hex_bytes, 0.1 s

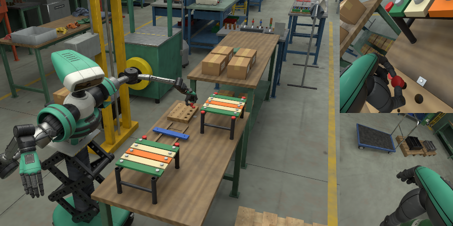R -534 873 1017, 0 100 0, 36 0 -93, 96, tips 15 -12 123, 21 106 124, 4 106 125, -13 107 122, -28 104 102. L 136 1093 2109, 1 100 -1, -78 0 -63, 10, tips 17 -29 106, 18 -65 108, 7 -44 64, -10 -41 57, -22 -41 52. Base. Camera 1179, -1 48 88, 100 2 0

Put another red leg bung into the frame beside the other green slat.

8008008008008008000008008008008008008008008008008008008008008008008CA89B7597FE7F486FFFF800800800800800800800800800800800800800800800800800800
